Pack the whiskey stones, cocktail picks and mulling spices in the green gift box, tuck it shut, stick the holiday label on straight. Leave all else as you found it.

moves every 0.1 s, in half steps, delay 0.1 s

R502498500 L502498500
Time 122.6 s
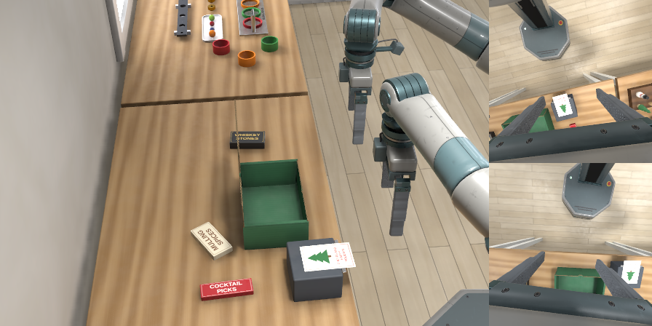C538 R555747594500600500495500400128e582692674 L561736507500600500495500400128e594682430

R502494500 L502494502
R502482500e498486498 L502480502e496484502
R502464502e498468500 L502464502e496466502
R502444502e498450500 L504444502e498450502
R504432502e500444498 L504434500e498444504
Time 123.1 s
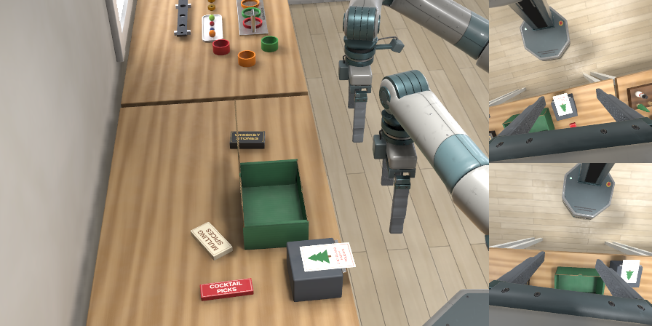C538 R555744594500600500495500400128e582688674 L560732507500600501495501400128e594677430

R504436500e500446498 L504436500e498446504
R502442500e498450498 L502442500e496448504
R502450500e498452498 L502448502e496450502
R502450502e498452500 L502450502e496452502
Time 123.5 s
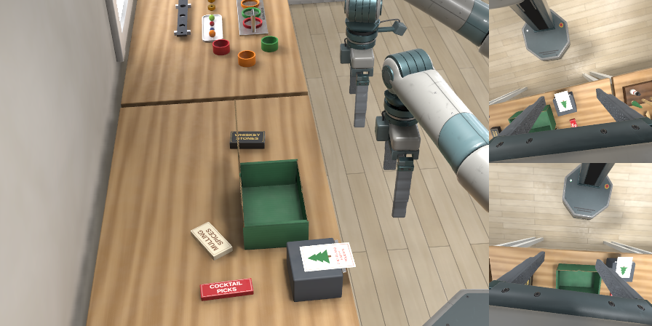C538 R555733594500600500495500400128e582678674 L561721507500600500495500400128e595668430

R502452502e498454500 L502452502e496452502
R502460502e496458500 L502458500e496456500
R502474500e496472500 L502474500e496470500
hold
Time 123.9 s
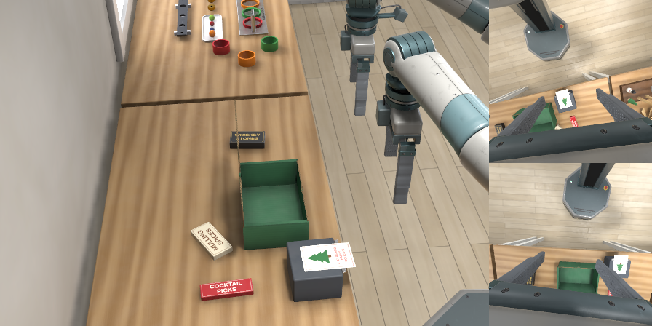C538 R555725595500600500495500400128e582670674 L561714507500600500495500400128e594660430

hold
hold
hold
hold
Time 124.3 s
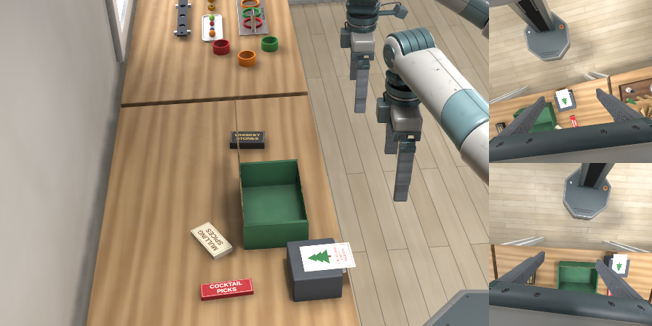C538 R555725594500600500495500400128e582670674 L561713507500600500495500400128e594659430

hold
B505495503
B515485508
B527473513
B535464517
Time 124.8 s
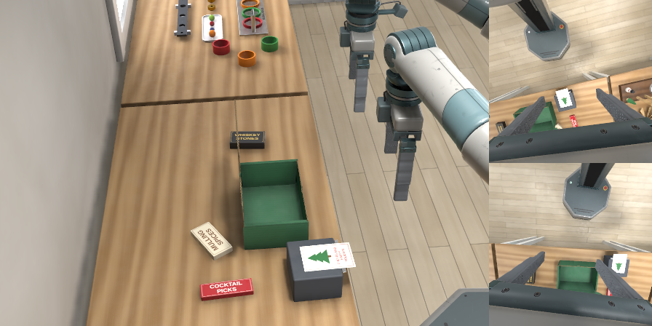C538 R552724595500600500496500400128e575670678 L559713508499600501497501400128e592659434

R495504512 B540459519
B540459520
B536463518
B528472514
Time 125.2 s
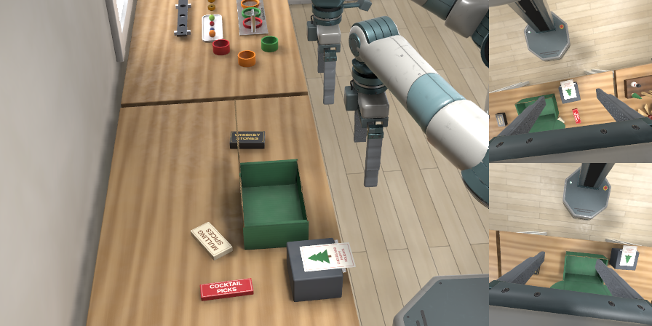C538 R531725608501600500502500400128e553670689 L543713521500600500503500400128e583659446

B517483509
hold
hold
hold
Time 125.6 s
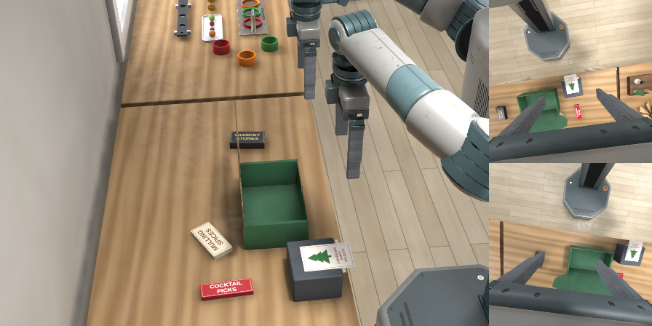C538 R527725610500600500504500400128e547670691 L541713523500600500504500400128e581659449

hold
hold
hold
hold
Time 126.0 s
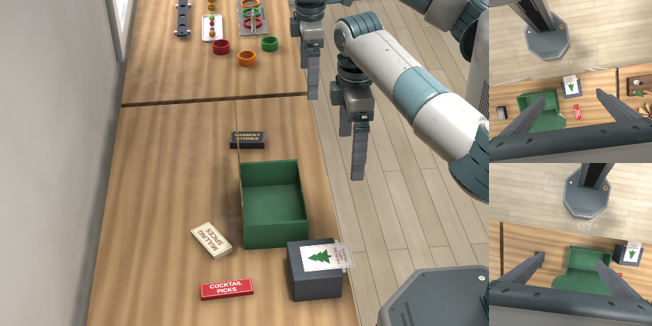C538 R527725609500600500504500400128e547670691 L541713523500600501504501400128e581659449

hold
hold
hold
hold
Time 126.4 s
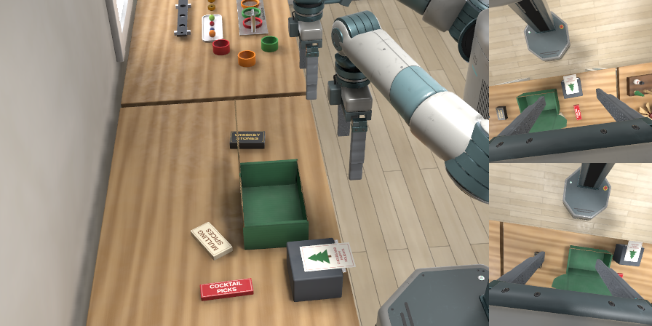C538 R528725610500600500504500400128e547670691 L541713523500600500504500400128e581659449

hold
R491516514 L486518499
R479534529500500500492 L468538496500500500491
R464560546500502500500 L444566493
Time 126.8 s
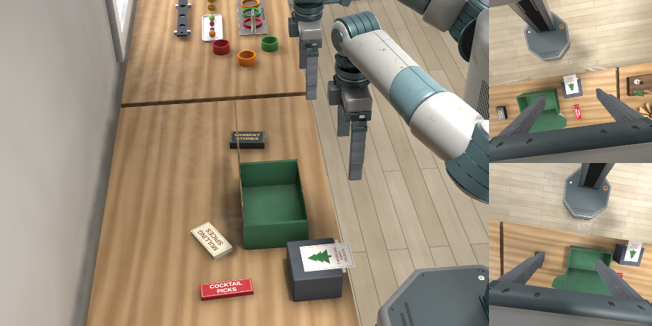C538 R527726611500600500504500400128e547672693 L540714523500600500504500400128e580661449

R451576559500504500490 L427582492500498500489e460542508
R445588565 L419594490e458546510
R445588569500504500488 L417596490500496502487
R447588569500506502500 L419596488500496502500
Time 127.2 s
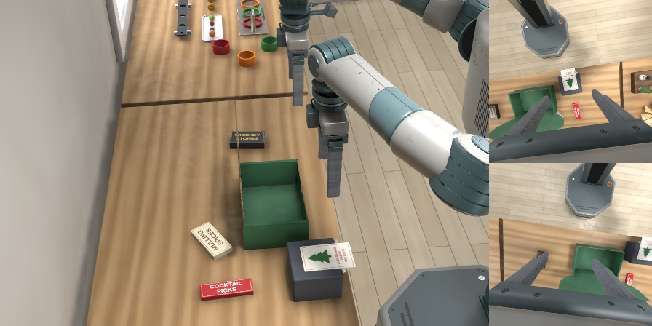C538 R517741622501600500502500400099e548682700 L525731521501600501505501400095e573668451

R447588569500508502487e512556539 L417596488500496502484
R445588567500508502500e512554535 L417596488498496502500
R443590567500506502500e509550528 L415596490498496502491
R443588567500506502500 L415596490498494502500
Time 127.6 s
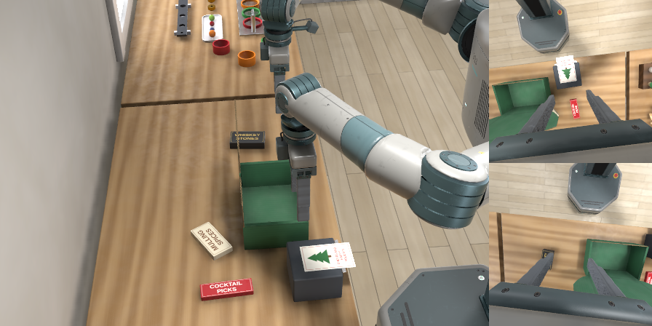C538 R508755632501600500498500400086e550691707 L512746519501600500507500400071e566677454

R443588569500506502500 L415596490500494502500
R445588567500506502500 L415596490e454552536
R445588567500506502500 L416596492500496502500
R445588567 L416596494500496502500
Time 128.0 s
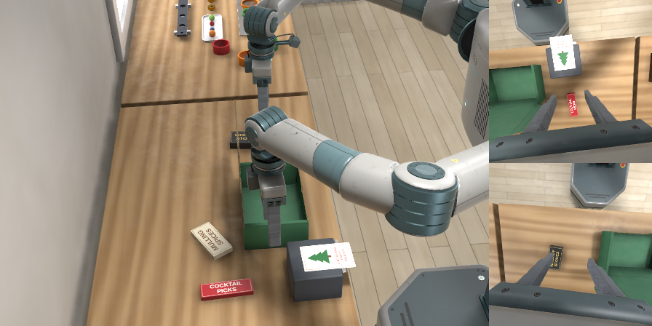C538 R498770643500600500495500400086e552700710 L498763517501600500510500401070e558686460

R447584565500504502500 L416596496
R457570552 L416596496
R468552540 L420592496500498504500
R481528523 L434576497
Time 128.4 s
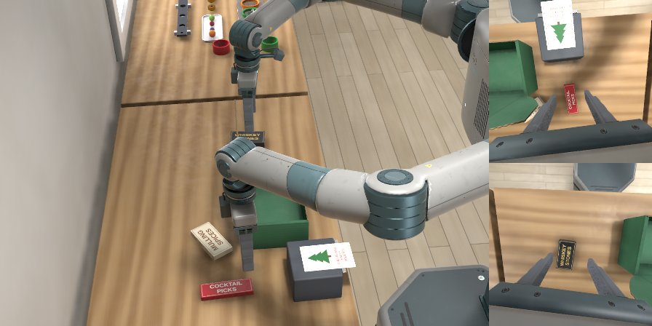C538 R490784654500600499492499400086e552707711 L483780517501600500512500401070e550697469

L450558499
L472532499
hold
L498500500
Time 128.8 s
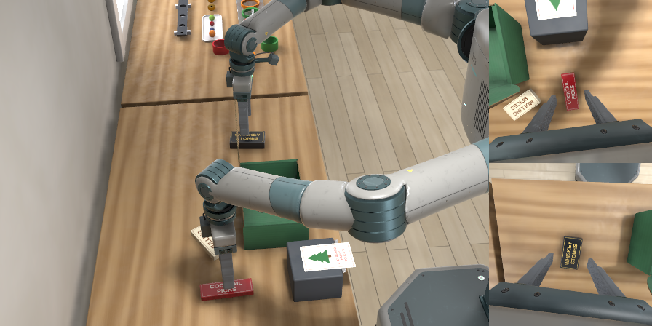C538 R488787656500600500492500400086e552708711 L475790516500600500513500401070e546703473

hold
hold
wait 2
R504496498 L502494500
hold
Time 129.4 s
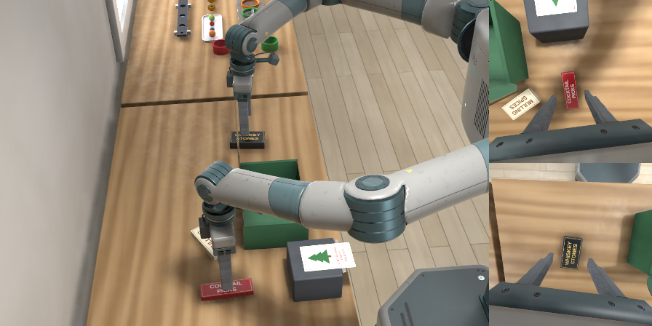C538 R488787656500600500492500400086e552708711 L474790516500600500513500401070e546702473

R504496498
hold
hold
R502516498502498500500
R502536498502496498500
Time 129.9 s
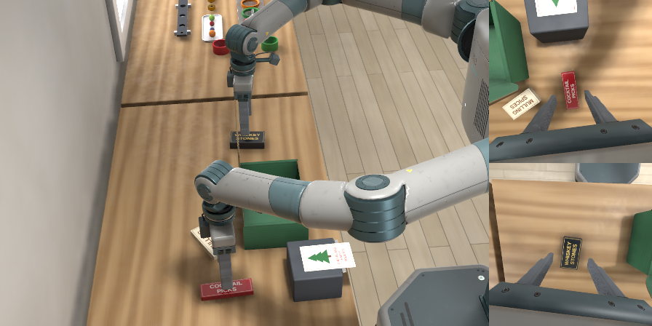C538 R488787656500600500493500400086e552708711 L474789516500600500513500401070e546702473

R504560498
R504572498e489532485
R502566498
R502552500
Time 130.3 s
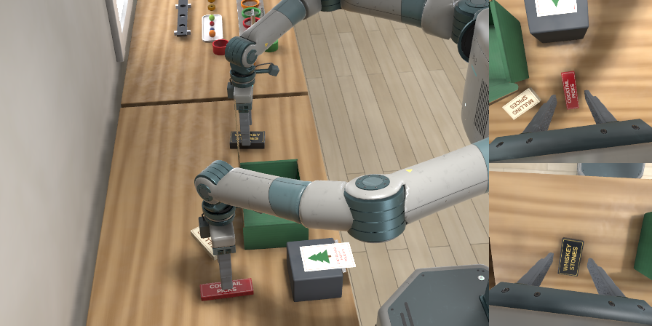C538 R488800655501600500494501400086e551713710 L474789516500600500513500401070e546702473

R502530500
hold
hold
R502496500500500502465
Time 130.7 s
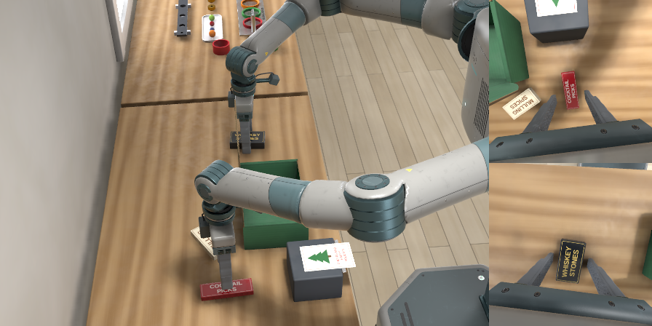C538 R488803655501600500494500400084e551715709 L474789516500600500513500401070e546702473

hold
hold
hold
R502492500
R504470496500500500494
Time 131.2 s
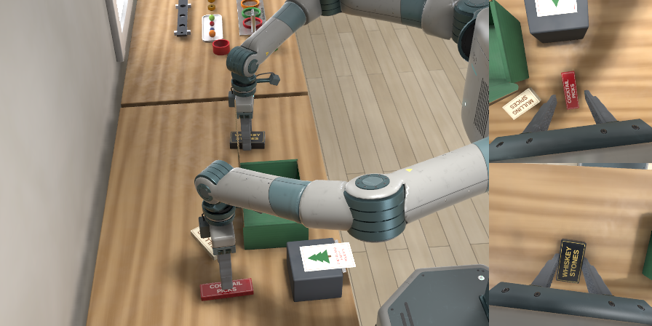C538 R488803655500600500494500400056e551715709 L474789516500600500513500401070e546702473

R506446492500504500500
R511432477500516500500
R518432465500530500500 L504498498
R524440451500540500500
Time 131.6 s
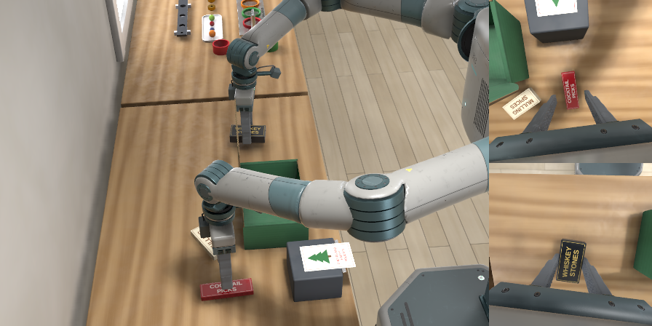C538 R489793652500600500486500401056e551711710 L474789516500600500513500401070e546702473

R527448443500546500500
R527456439500546500500
R527460437500548500500
R527466437500546500500
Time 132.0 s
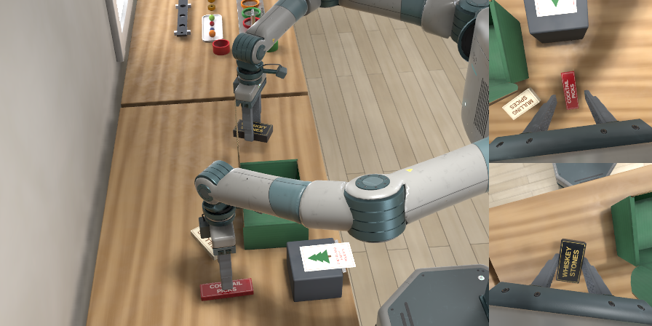C538 R494786642500600501460501408056e549707707 L474789516500600500513500401070e546702473

R525468439500548500500e478480467
R525472439500546500500
R523474437500548500500
R521476435500546500500
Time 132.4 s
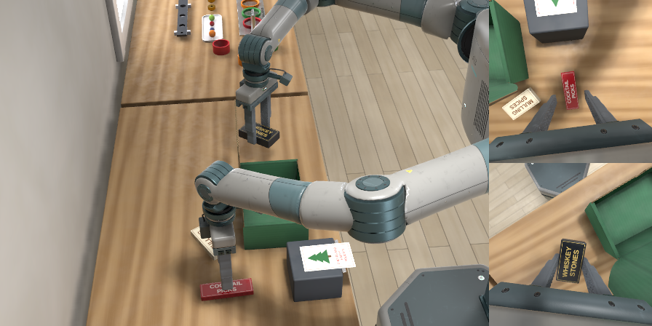C538 R497781632500600501436501423056e545704702 L474789516500600500513500401070e546703473

R521478435498548500500
R521482435498546500500
R521484435498548500500
R519486431500546500500
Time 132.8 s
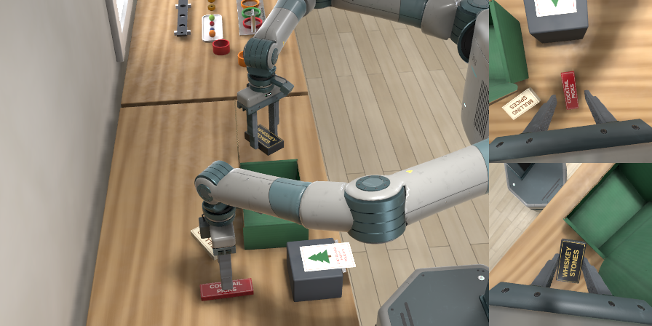C538 R501778621500600500417500444056e541702695 L474789516500600500513500401070e546702473

R518488429500546500500
R518490425500546500500
R518492421500548500500
R518494413500548500500e470492423
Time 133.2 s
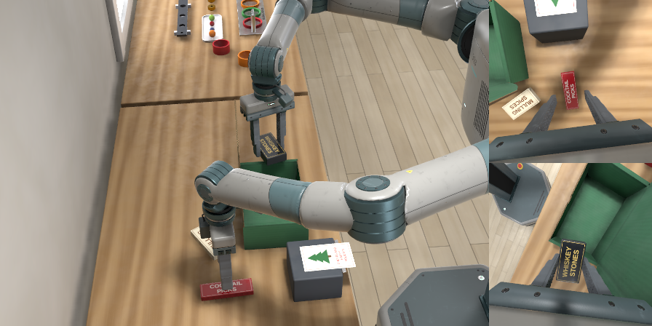C538 R504777606501600501404501473056e537702685 L474789516500600500513500401070e546702473

R517496403500546500500
R517498391498538502500
R516500383498528502500
R515500395
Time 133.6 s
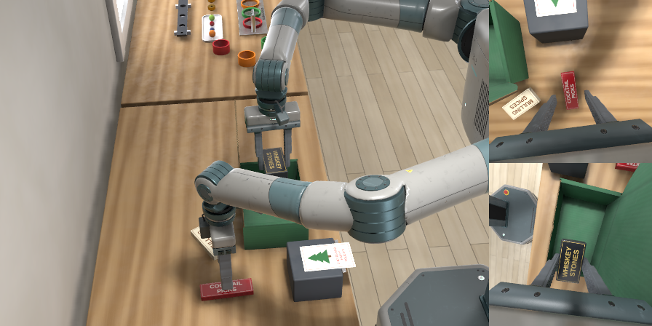C538 R506777587500600500400500494056e532700670 L474789516500600500513500401070e546702473

R512498415500506500500
R510496451
R505496478
hold
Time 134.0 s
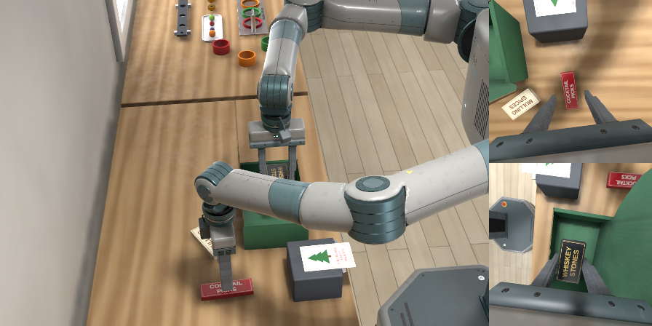C538 R507777578500600501400501496056e530701660 L474789516500600500513500401070e546702473

hold
hold
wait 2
R504498504
R504498506
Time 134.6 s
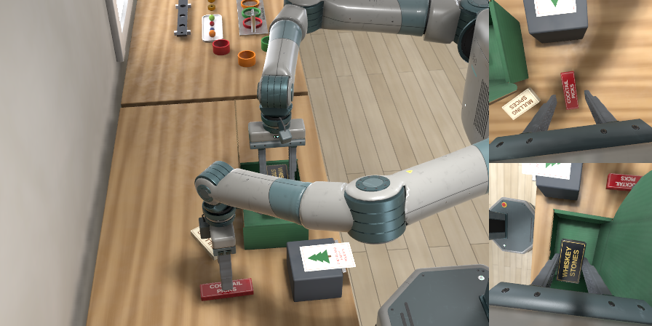C538 R507777579501600500400501495056e530701660 L474789516500600500513500401070e546702473

hold
hold
hold
hold
R498524502 L502514502
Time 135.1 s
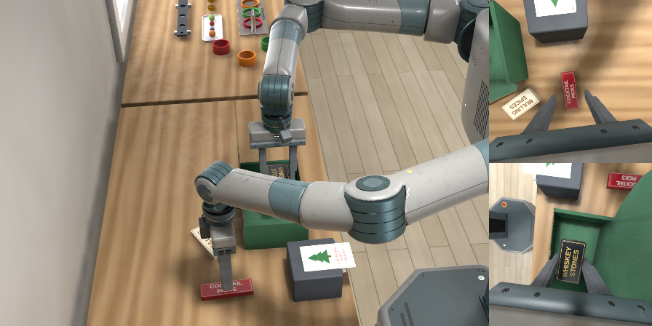C538 R507777579501600500400501495056e530701661 L474789516500600500513500401070e546702473

R494554502 L502532502
R490594502 L502554502500500498500
R488612503498502502500 L502564502e489534519
R492606502 L504558502
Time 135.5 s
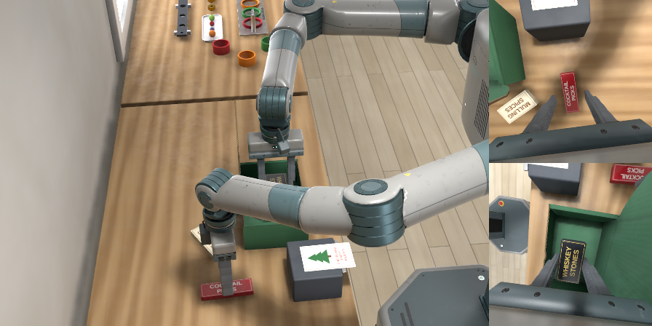C538 R506791579501600501400501496056e530709659 L474797516501600500513500401070e546707475

R496584502 L504544502
R500548500 L504524502
hold
hold
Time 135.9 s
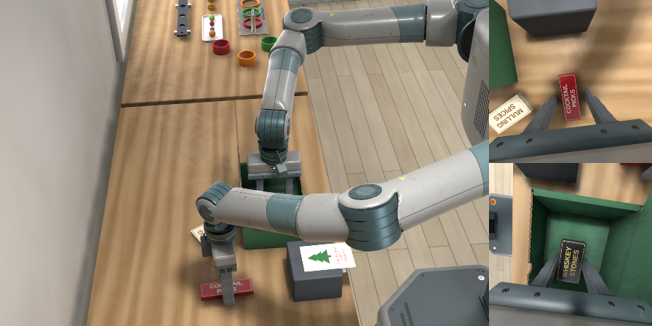C538 R505802579500600500400500496056e530716659 L475803516501600500513500401070e545709475

R504498502500500500514 L502498502500500500466
hold
hold
hold
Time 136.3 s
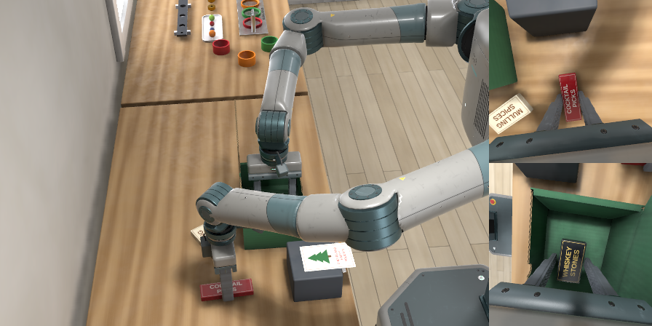C538 R505802579500600500400500496070e530716659 L475803516501600500513500401039e545709476

R500494502 L502494500
R500474502 L504472500498500500497
R500448506 L508446500498496500500
R501418518 L516428501500486502500
R500398536 L526424501500472502500
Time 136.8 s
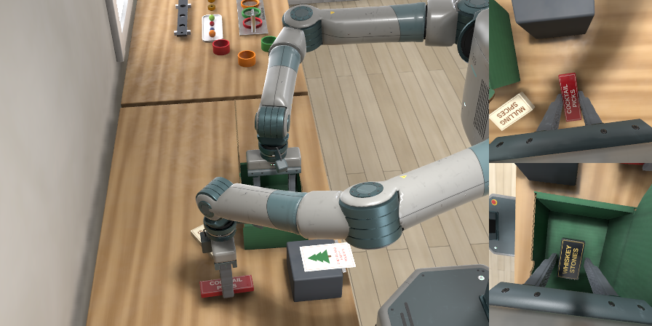C538 R505795580500600500400500496070e530712660 L475797516500600500515500401039e546705474

R497390554e508434548 L536430500500462500500
R497392568500500500497e515430561 L542436504500458500500
R498396578e519436567 L546446508500456498500
R500400582502500500492 L551456511500456498500
